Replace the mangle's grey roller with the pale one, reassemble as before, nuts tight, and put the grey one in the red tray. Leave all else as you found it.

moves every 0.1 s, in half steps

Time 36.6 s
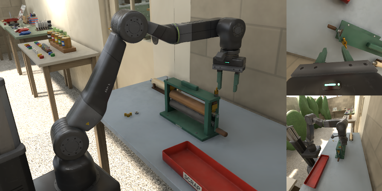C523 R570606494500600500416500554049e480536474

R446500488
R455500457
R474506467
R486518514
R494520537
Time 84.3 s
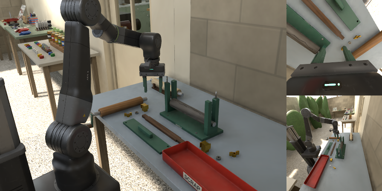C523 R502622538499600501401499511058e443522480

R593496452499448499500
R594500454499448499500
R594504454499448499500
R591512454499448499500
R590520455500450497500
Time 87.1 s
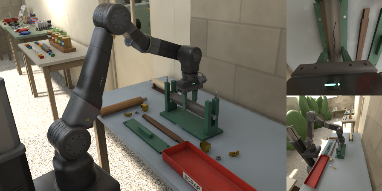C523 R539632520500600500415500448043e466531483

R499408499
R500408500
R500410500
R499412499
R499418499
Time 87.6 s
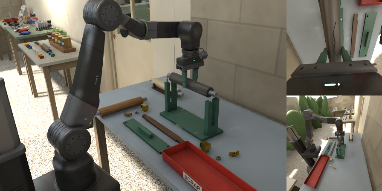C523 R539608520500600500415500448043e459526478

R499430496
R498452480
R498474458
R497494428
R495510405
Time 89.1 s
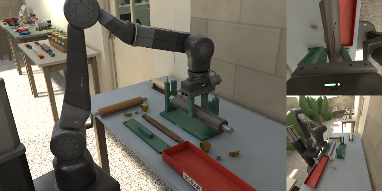C523 R535612453500600501413501450043e449520454

R496534401
R496532409
R496524429
R498516452
R499508476
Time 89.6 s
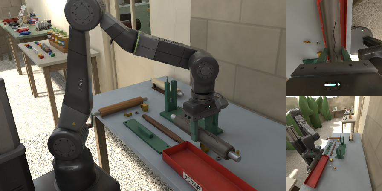C523 R534620432500600501413501450043e453520449

hold
R500500500
R499500501500502500500
hold
hold
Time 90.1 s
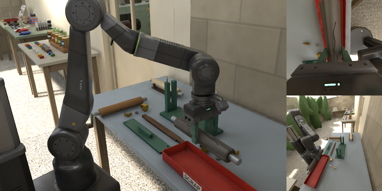C523 R534621431500600500413500451043e453521449

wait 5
R503520494
R507544487
R512566480
R515578478
R513584479
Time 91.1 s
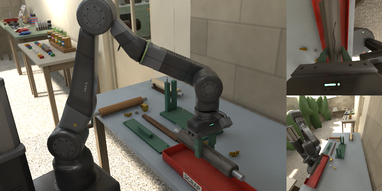C523 R537634427500600501413500451043e463524448

R507580482
R504564487
R503546494
R501532499
R500522500
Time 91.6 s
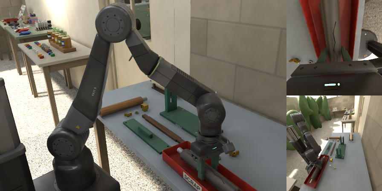C523 R538651424500600500413500451043e474529446

hold
R497502500
hold
hold
R500498500
hold
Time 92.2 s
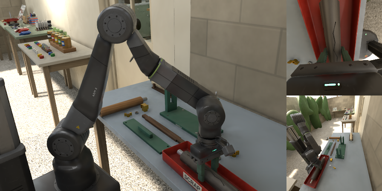C523 R538652424500600500413500451043e475529446

hold
R499500501
R499502501500500500519
hold
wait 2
R499500501
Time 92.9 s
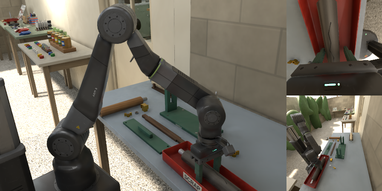C523 R538652424500600500413500451062e475530446

R499482504
R497454508
R495430524
R494418545
R492418564501498499500
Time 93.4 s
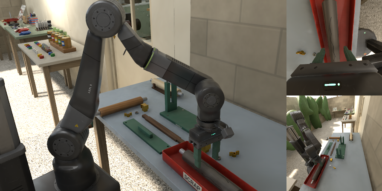C523 R538638430500600500413500451062e465525448

R492424575
R490434582501500499500
R489442589501500499500
R490448593501498499500
R490452596503498497500
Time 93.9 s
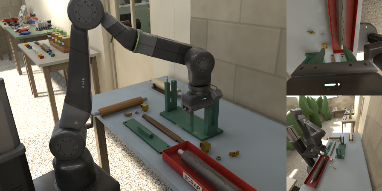C523 R536619453502600501414502450062e451520455

R490458599
R490462599501500499500
R490466602501500499500
R488468603503500497500
R490470602
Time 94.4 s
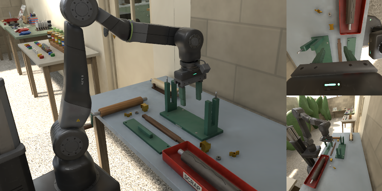C523 R533608480504600502414505449062e445519460

R490472602503498497500
R490476604
R488478606
R490480604501500499500
R490482604503500497500
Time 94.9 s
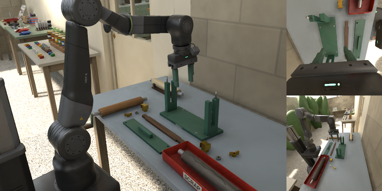C523 R530601509506600503414507449062e447520467

R490484604
R490488607503498497500
R490490607
R488492606504500499500
R491494606504500499500
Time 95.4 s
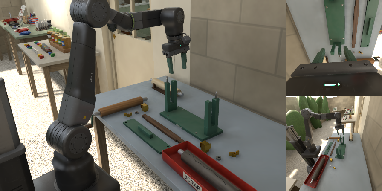C523 R528597539508600505415509448062e451524480

R491496606
R491500606501498499500
R491502606503498497500
R491506606503500497500
R491512606503500497500
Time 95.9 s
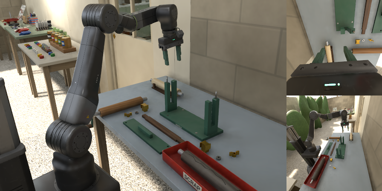C523 R526597568510599506415512448062e456533498

R493520605
R494526603
R496540593501500499500
R499556579
R502568554
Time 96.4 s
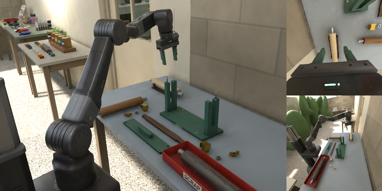C523 R525606595511599507416513448062e460550519

R507578527501500499500
R508568509
R506554503
R503532500
hold
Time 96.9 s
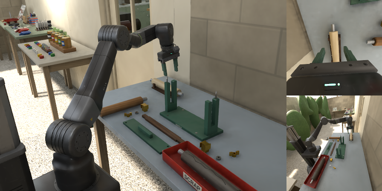C523 R526622599512599507416514448062e462555523

hold
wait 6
R499500496
hold
hold
hold
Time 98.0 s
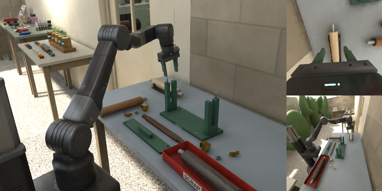C523 R526622599512599507416514448062e462554523

R493516513
R485532531
R479552545
R476562551
R478572549
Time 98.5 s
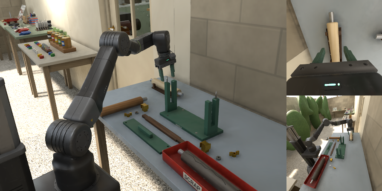C523 R522634609512599507416514448062e462562530

R481572546
R488566534
R494556523
R497542511
R499530504
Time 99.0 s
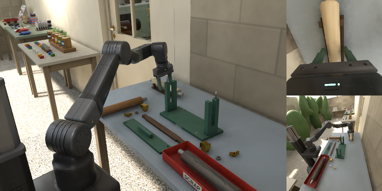C523 R520650617512599507416514448062e462573537

R500512500
hold
R500500497
hold
hold
R499500499500500500460
R499500499500500500460
R499500499500500500460
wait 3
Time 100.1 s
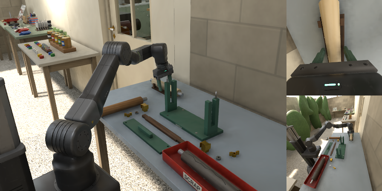C523 R520650617512599507416514448062e462574538

hold
R500500497500500500460
R500502497500500500490
R499502499500500500490
R499486496500500500490
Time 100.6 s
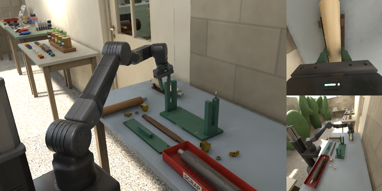C523 R520650617512599507416514448043e462574538

R500460494
R502428479
R506410458501500501500
R512408438500500503500
R515416427
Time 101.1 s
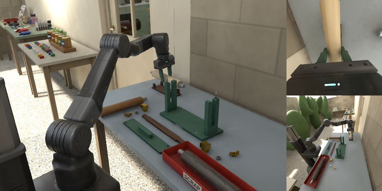C523 R521633609511599507416513448043e461563530

R516422418497500503500
R516428415497500503500
R518432413499500504500
R517434411499500504500
R517436408497500503500
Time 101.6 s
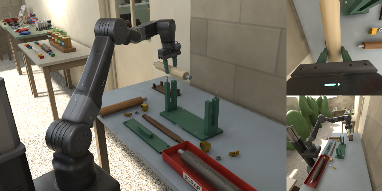C523 R526614586508600505415509448043e461545513

R517438406497500503500
R517442406497500503500
R519444404497500503500
R519448404496500504500
R519452401
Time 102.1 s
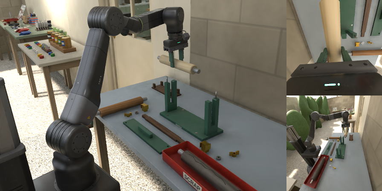C523 R531599560504600503415505447043e460534497

R520456400499500504500
R520460397499502504500
R522470396497502503500
R520480394497500503500
R519502404497500503500
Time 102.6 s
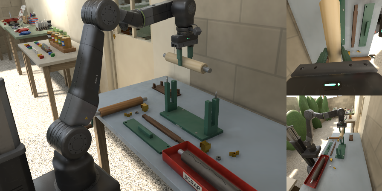C523 R536590532501600501415502448043e458527481

R514526422
R509546449499500501500
R503556475
R502562493
R500560497
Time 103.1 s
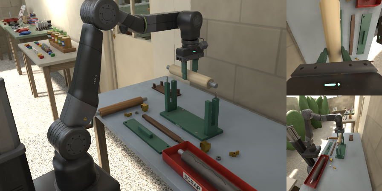C523 R539602520500600500415500448043e458526477

R499552499
R499544499
R500530500
R500512500
hold
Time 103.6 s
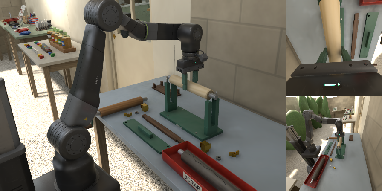C523 R539612520500600500415500448043e460527479

hold
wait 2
R497508500
R497518500
R497524500
R497526500
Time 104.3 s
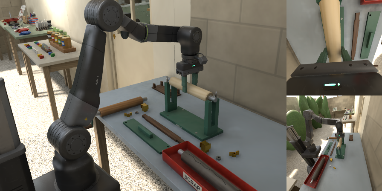C523 R539616520500600500415500448043e461527479

R499544499
R500560500
R500572500
R499572499
R499568499
